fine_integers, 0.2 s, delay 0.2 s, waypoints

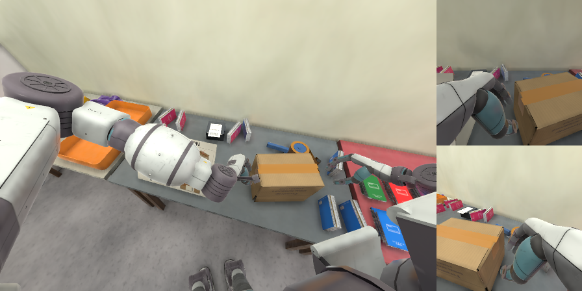R 280 -579 192, 13 49 -86, 97 -25 0, 40, tips 21 28 153, 30 88 154, 6 89 154. L 371 -216 193, -12 -49 -87, -97 23 1, 40, tips 21 -28 153, 30 -88 154, 6 -88 155. Base. Head -14 52. Camera 116 -18 770, 60 -15 -78, -25 -97 0
28002,-57887,19177,-21794,-16971,-5913,4006,2126,2774,15328,2989,8788,15438,592,8851,15425,37101,-21646,19265,16672,-21139,4403,3997,2133,-2795,15310,2990,-8832,15431,602,-8833,15452,0,0,0,-2513,9015

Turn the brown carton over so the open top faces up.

28760,-55043,11809,-21782,-17010,-5860,3969,2150,2758,15300,2986,8736,15443,592,8838,15435,36719,-23549,11816,16680,-21125,4452,4055,2098,-2706,15354,3016,-8750,15399,600,-8788,15424,18,-3,5,-2532,9021
